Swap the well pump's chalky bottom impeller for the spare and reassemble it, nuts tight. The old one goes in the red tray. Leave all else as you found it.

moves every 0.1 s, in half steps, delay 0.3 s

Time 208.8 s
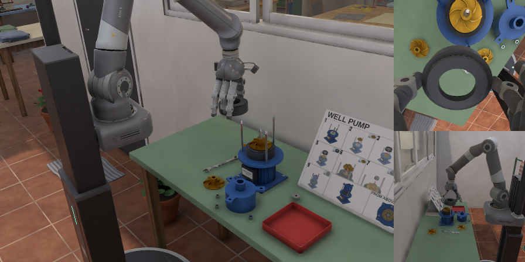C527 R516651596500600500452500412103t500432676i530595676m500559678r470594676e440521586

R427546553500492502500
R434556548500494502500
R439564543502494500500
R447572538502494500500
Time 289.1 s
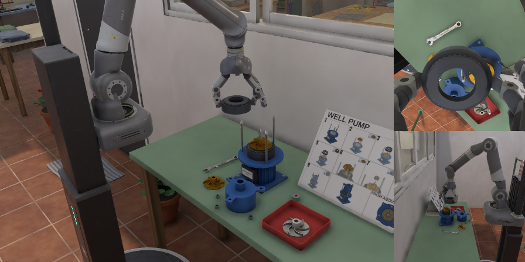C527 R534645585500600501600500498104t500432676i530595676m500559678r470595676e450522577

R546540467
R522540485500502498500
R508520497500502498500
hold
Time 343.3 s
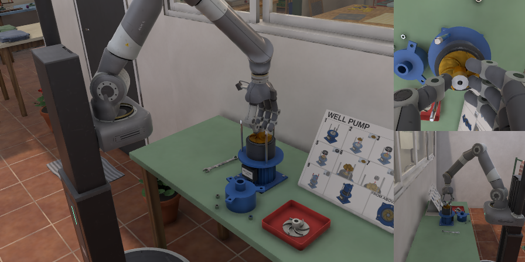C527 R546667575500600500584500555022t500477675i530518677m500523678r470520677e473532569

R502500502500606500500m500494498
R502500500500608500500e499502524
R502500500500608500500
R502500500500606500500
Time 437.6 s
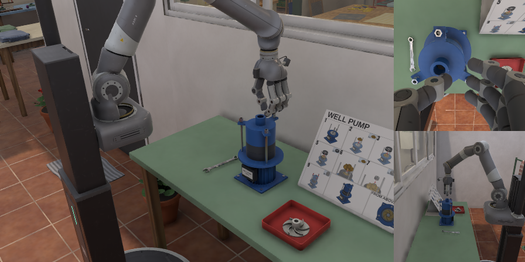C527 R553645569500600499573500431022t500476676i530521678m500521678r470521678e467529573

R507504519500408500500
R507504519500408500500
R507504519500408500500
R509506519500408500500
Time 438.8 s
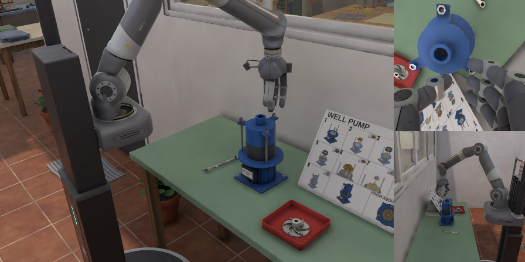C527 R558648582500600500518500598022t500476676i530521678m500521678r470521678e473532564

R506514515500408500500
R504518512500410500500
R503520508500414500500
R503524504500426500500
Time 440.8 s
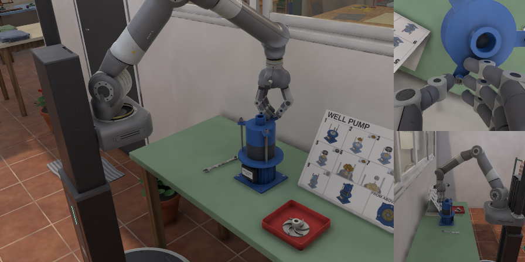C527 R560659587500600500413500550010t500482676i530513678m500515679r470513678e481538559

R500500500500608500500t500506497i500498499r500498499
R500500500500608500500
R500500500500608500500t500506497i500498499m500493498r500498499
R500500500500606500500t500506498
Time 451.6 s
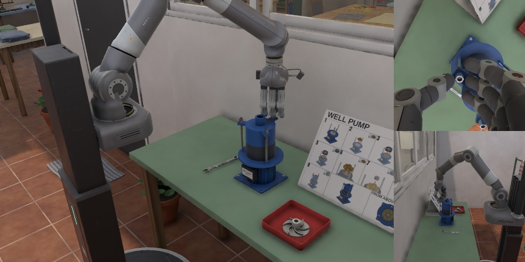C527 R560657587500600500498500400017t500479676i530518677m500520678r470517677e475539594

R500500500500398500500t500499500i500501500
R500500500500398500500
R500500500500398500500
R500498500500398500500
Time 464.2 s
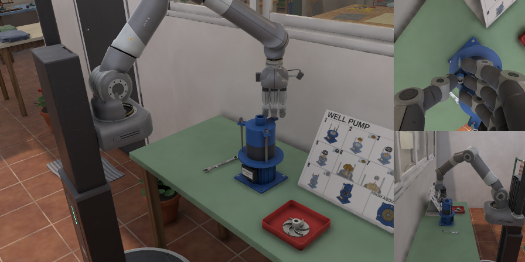C527 R560659587500600500466501406007t500486675i530511677m500516678r470511676e475541597

R498502500500602500500
R498500498500594500500e499518533
R498500500500558500500
R498502500500520500500
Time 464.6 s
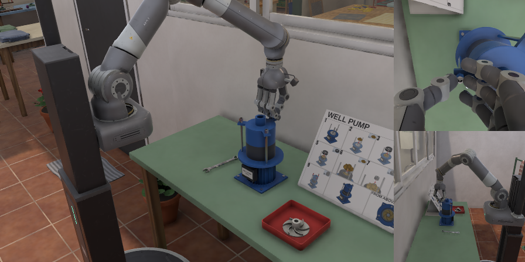C527 R560659587500600500406500466007t500485675i530511677m500516678r470511676e474545607

hold
Rt500505498
Rt500504499m500495498
Rt500501499m500498499
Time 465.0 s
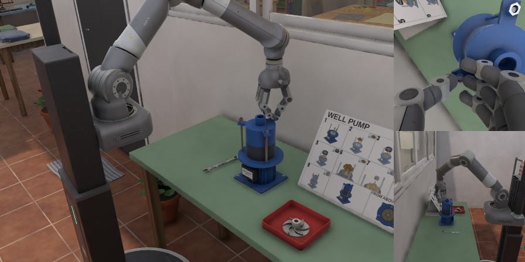C527 R560659587501600500401501483007t500485675i530511677m500516678r470511676e474546609

Rt500499500i500501500m500501500r500501500
Rt500498500i500503500m500502500r500503500
Rt500497500i500504500m500504500r500504500
Rt500496500i500505500m500505500r500505500
Rt500493500i500508501r500506501
Ri500511502r500505502
Ri500512503r500504502
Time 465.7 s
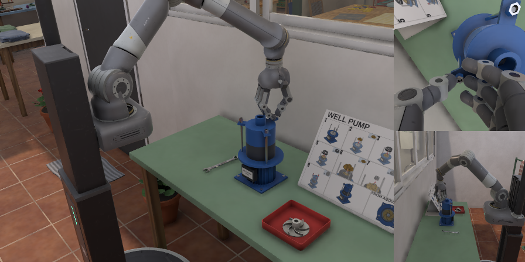C527 R560659587500600500402500483013t500482675i530512676m500519678r470514676e474546609

Ri500513503r500503501
Ri500514503
Ri500515503
R495496497500498500500i500515503
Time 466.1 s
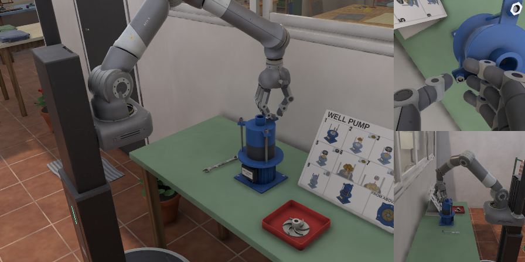C527 R561659587500600500402500482022t500476676i530515676m500522678r470520678e474546609

R495476497500484500500i500516503
R493458495500468500500i500516503
R491454495500442500500i500509502
R492462499500420500500i500495499
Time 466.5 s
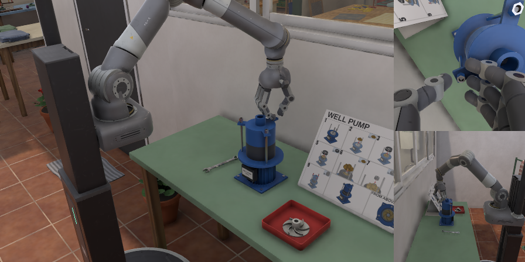C527 R561658587500600500402500479022t500476676i530519677m500522678r470521678e474545608

R488468500500410500500i500490499
R479472497500408500500
R471478494500408500500
R467486495500410502500
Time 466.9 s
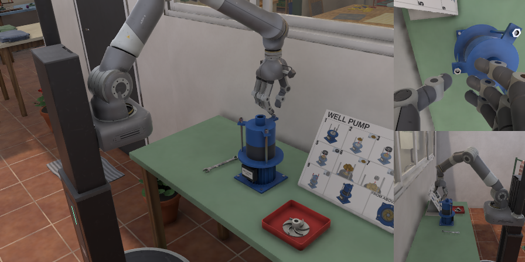C527 R558649586500600499430500429022t500476676i530527679m500522678r470521678e469538600

R467492497500410502500
R465496495500410500500
R463500493500410500500
R463502493500408502500
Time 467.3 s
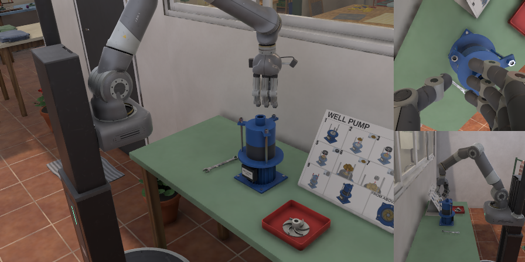C527 R552645586500600500484500401022t500476676i530522678m500522678r470521678e464531591

R465506495500408502500
R467508495500410500500
R465508495500410500500
R465510495498408500500
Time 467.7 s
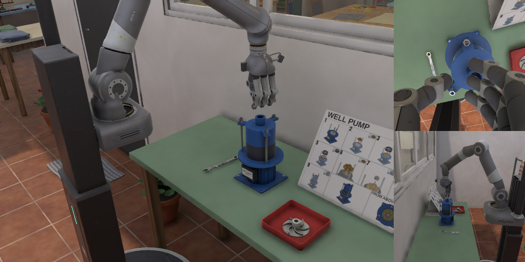C527 R544645584500600500552500414022t500476676i530522678m500522678r470521678e458526583

R467512495498408500500
R467514495500410502500
R469518494500410502500
R473522496500410500500
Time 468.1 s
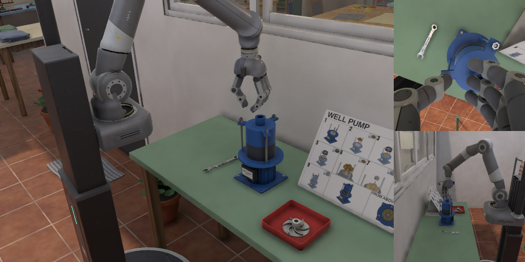C527 R536648583501600500597499476022t500476676i530522678m500522678r470521678e454523578

R482528499500416500500
R488532498500428500500
R494534499500458502500
R498530500
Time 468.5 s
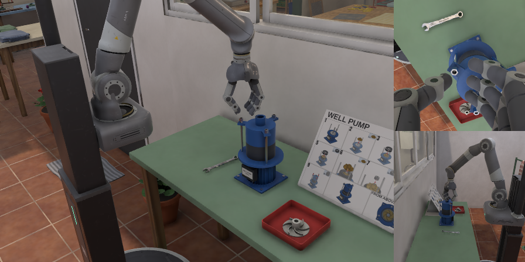C527 R530653582501600500591499543022t500476676i530522678m500522678r470521678e453522575

R500518500
hold
R500500500500500498500
hold
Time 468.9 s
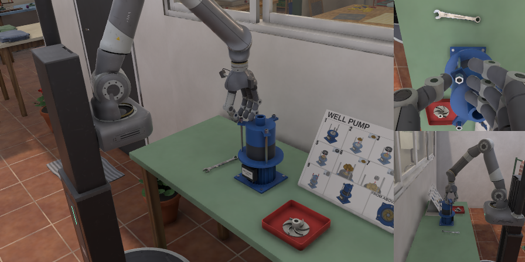C527 R529659582500600500581500559022t500476676i530522678m500522678r470521678e456524575

hold
Rt500503500i500495499m500495499r500496500
R500500498500502500500t500504500i500494499m500494499
R500500500500504500500i500494500m500495500r500496500
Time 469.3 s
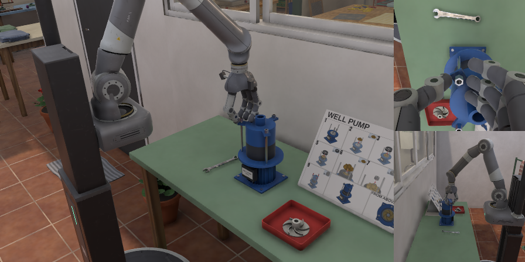C527 R529659582500600500581500559022t500476676i530522678m500522678r470521678e456524575

R500500500500506500500t500504500i500495500m500496500r500495500
R500500500500512500500t500504500i500496500m500496500
R500500500500524500500t500504500m500496500r500496500
R500500500500556500500t500501500i500498500m500500501
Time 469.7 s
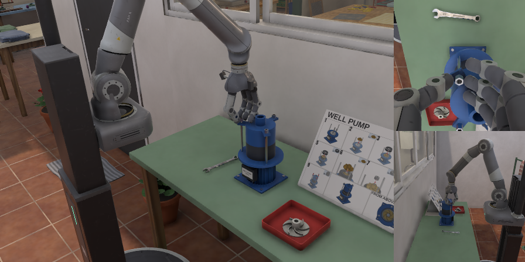C527 R529659582500600500582500557014t500479676i530517678m500517678r470517678e456524575

R500500500500588500500t500502499m500499499r500501500
R502500498500604500500t500505498i500498499m500496498r500502500
R502500498500608502500t500507497r500499499
R500500498502608500500i500498499m500495498
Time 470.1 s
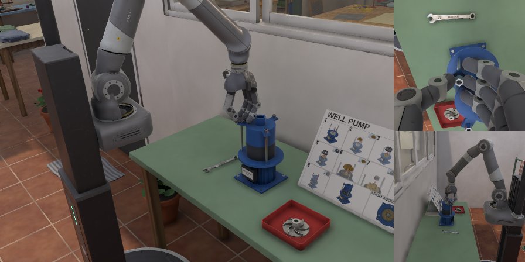C527 R529659582501600500596499529011t500481676i530513678m500516679r470512677e456524577

R500500500500606500500i500498499m500494498r500497499
R500500500500606500500
R502500500500606500500
R500498500500606500500
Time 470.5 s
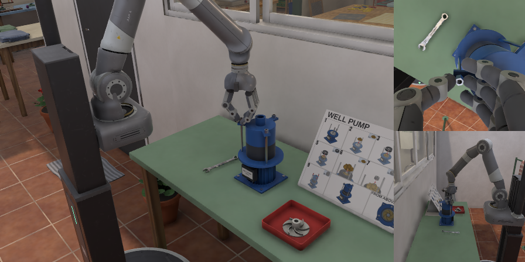C527 R529659582500600500586500449009t500483675i530512677m500516678r470512677e455524581

R500500500500606500500m500494498
R500500500500606500500i500501501
R500500500500606500500
R500500500500606500500
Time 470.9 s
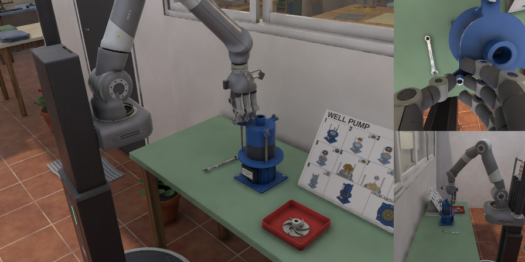C527 R529659582500600500522500403009t500484675i530509676m500516678r470511676e455525586

R500500500500606500500
R500500500498606500500
R500500500498598500500
R500500500500560500500
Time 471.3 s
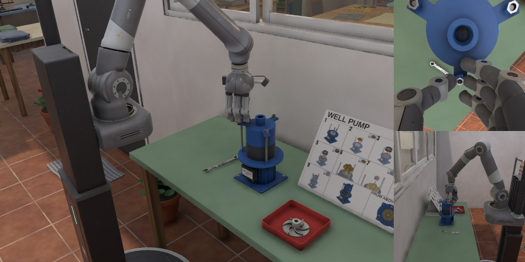C527 R529659582500600500444500417009t500484675i530510677m500516678r470511676e454527593

R500500500500520500500t500504499
Rt500503499
Rt500501500i500501500m500495498r500501501
Rt500500501m500497499
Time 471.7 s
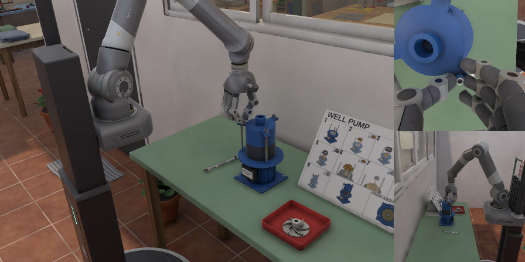C527 R530659582500600500408500461009t500484675i530510677m500516678r470511676e454529599

R498500500500498500500t500501500m500499500r500501500
R498498500500494500500t500500499m500501500
R500496500500484500500t500499499i500502500m500502500r500502499
R500496500500468500500t500497499i500503500m500504500r500503500
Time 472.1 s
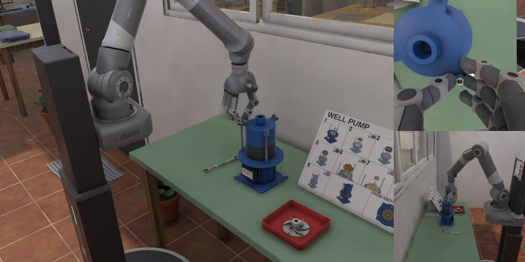C527 R529659582500600500408500461010t500483675i530511677m500516678r470512677e454529599

R500492498500438500500m500503500
R500490500500412500500t500498500
R500494500500400500500i500505501r500504501
R500498500500398500500t500499501i500505501r500504501
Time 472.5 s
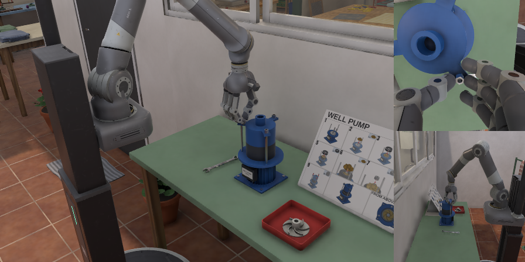C527 R529659582500600500417500444014t500481675i530513677m500519678r470514677e453527595

R500500500500398500500r500504501
R500500500500398500500t500499501r500503501
R500500500500398500500i500502500
R500498500500398502500
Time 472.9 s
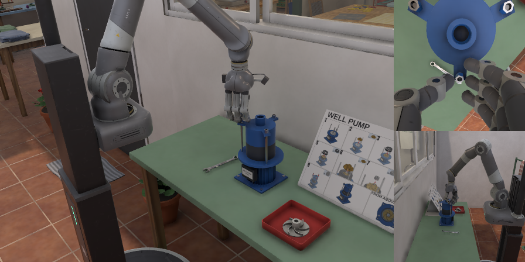C527 R529657582500600499489500401017t500479675i530518678m500520678r470517677e453525588

R500498500500398502500
R502502502500398500500
R502502500500398500500
R500500500500398502500
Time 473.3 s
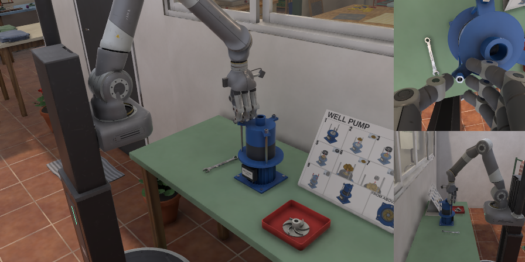C527 R529657582500600500554499416018t500479676i530519678m500520678r470519678e454524582

R500498498500398502500
R500500500500398500500
R500500500500398500500
R498500500500398500500
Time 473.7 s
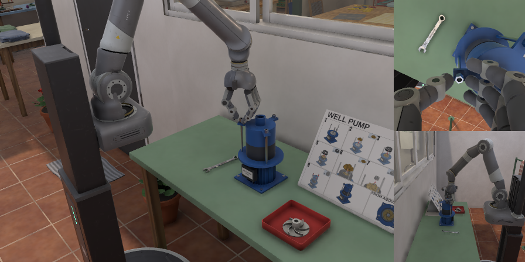C527 R529657582500600500598500479018t500478676i530519678m500520678r470519678e455524578

R502502500500398502500
R502500500500400502500
R500500500500400500500
R498500500500398500500
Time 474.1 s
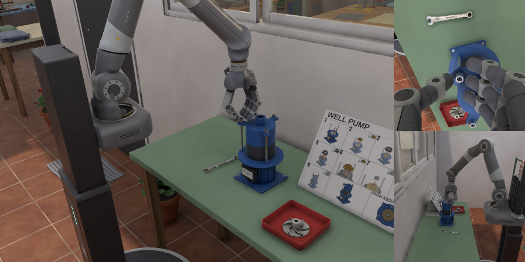C527 R529657582500600500578500562018t500479676i530519678m500520678r470519678e455523575

R498500500500398500500
R502500500500398500500
R500502498500398500500
R500504500500398500500
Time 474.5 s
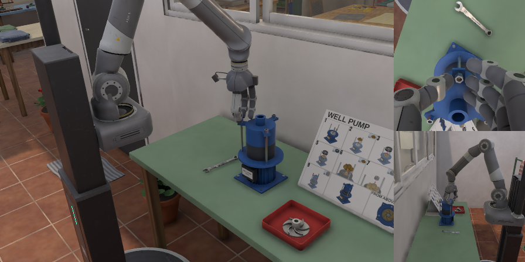C527 R529657582500600500512500599018t500479676i530519678m500520678r470519678e456523571

R500508500500398500500
R500508500500406500500
R500506500500442500500
R500502500500480500500
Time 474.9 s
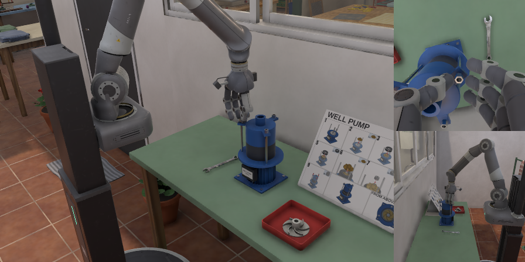C527 R529658582500600500438500579018t500479676i530519678m500520678r470519678e457523568

hold
hold
R500500500500502500500t500504500i500497501m500495500r500496500
R500500500500506500500t500505500i500496501m500494500r500495500
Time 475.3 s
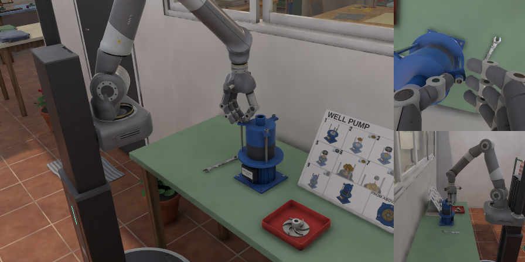C527 R529659582500600500420500560018t500479676i530519678m500520678r470519678e458524567

R500500500500514500500i500495500r500495500
R500500500500526500500t500501500i500499500m500499500r500499500
R500500500500556500500t500503499i500499499m500498499r500499499
R500500500500586500500t500505498i500498499m500496498r500498499
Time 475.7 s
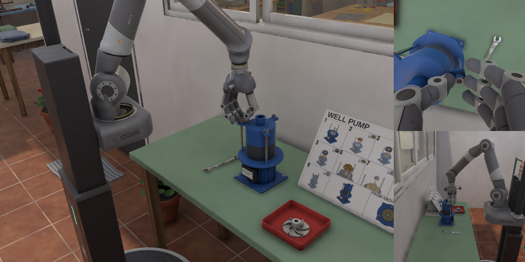C527 R529659582500600500423500564011t500482676i530516679m500516679r470515678e458524567

R500500500500600500500t500507497i500497499m500495498r500497499
R498500500500602500500i500497499
R498498500500604500500t500507497i500497499m500495498r500498499
R500498502500604500500m500494498
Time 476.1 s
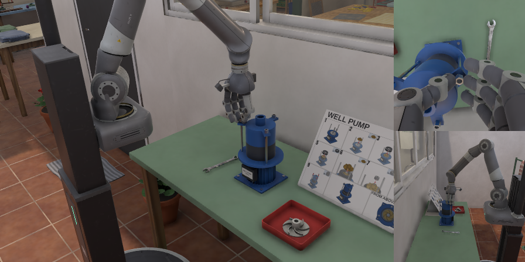C527 R530659582500600500470500596010t500483676i530514678m500516678r470513677e457524570

R500500502500602500500
R500498502500602500500
R500498502500604500500e495500523
R500498502500604500500
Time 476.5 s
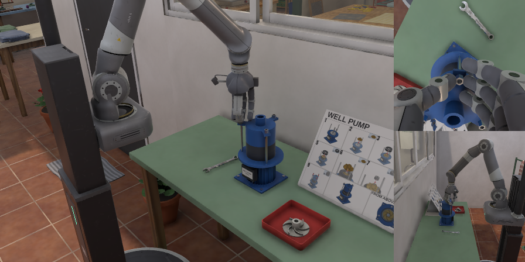C527 R529659582500600500547500588009t500483675i530512677m500515678r470512676e457524573

R500498502500602500500
R500498500500602498500
R502500498500602500500r500501501
R502500500500604500500t500506498
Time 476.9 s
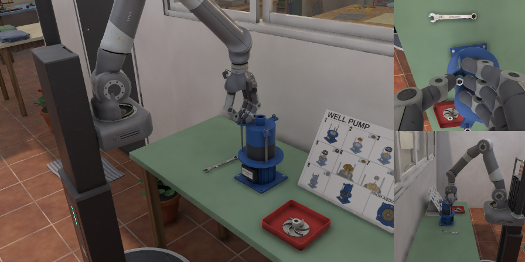C527 R529659582500600500596500529009t500483675i530512677m500516678r470510676e456524578

R500500500500604500500
R500498500500602500500
R500500500500602500500
R500500500500602500500r500499500
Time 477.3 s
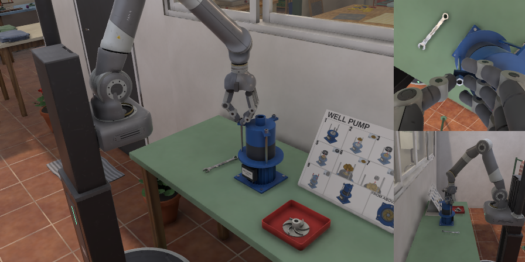C527 R529659582500600500588500452009t500483675i530512677m500516678r470511677e455524582

R500498498500604500500
R500500498500604500500t500506498m500492498
R500500498500602500500
R500500500500602500500
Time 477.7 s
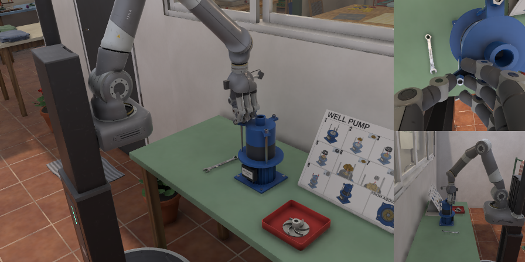C527 R529659582500600500528500404009t500484675i530510676m500516679r470511677e455525587

R498500500500602500500
R498500500500602500500e494514543
R498500500500602500500
R498500500498596500500
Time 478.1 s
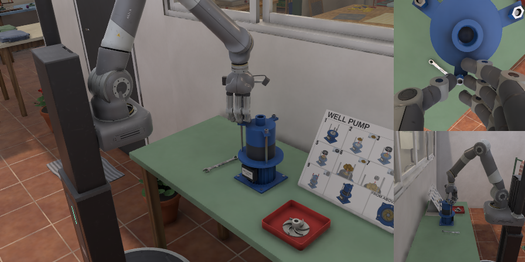C527 R530659582500600500451500413009t500484675i530511676m500516679r470511677e454527593

R498500500500560500500
R498500500500520500500
hold
hold
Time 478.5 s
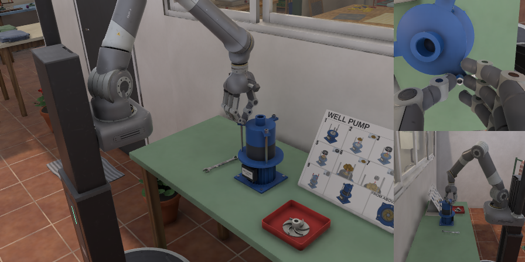C527 R530659582500600500408500460009t500484675i530511676m500516679r470511677e453530602

R498500502500496500500t500503499m500496499
R498500500500492500500t500499500m500499500
R498498500500482500500t500498500i500502500m500501500r500502500
R498494502500468500500t500497500i500503500m500503500r500503500
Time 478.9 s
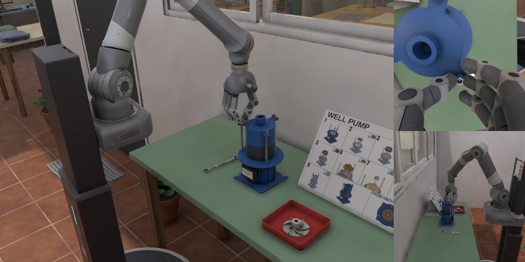C527 R530659582500600500408500460009t500483676i530511676m500516679r470511677e453530602

R500492500500438500500t500497500i500505500m500504500r500505500
R500492500500410500500t500497500m500504500
R502494498500398500500t500498500i500504501m500503499r500505501
R502496500500396500500i500503501m500501499r500504501
